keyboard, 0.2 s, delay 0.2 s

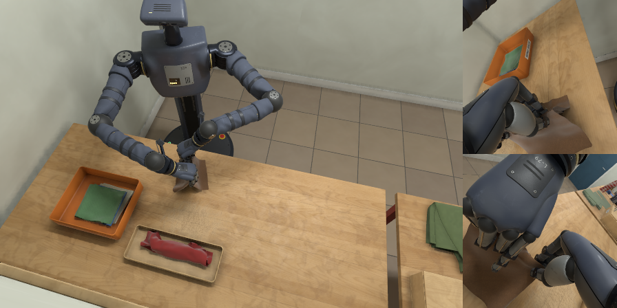R -191 1109 580, 0 100 0, 98 0 17, 0, tips 15 36 126, 22 51 126, 4 50 127, -12 47 121, -28 49 109. L -206 1110 688, 0 100 1, 98 0 18, 1, tips 14 -32 125, 20 -47 124, 4 -48 126, -13 -47 122, -28 -90 109. Base. Camera 1219, -1 85 53, 100 1 0

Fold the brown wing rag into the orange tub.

R> r16 s2 L> r16 s2 e1 x1
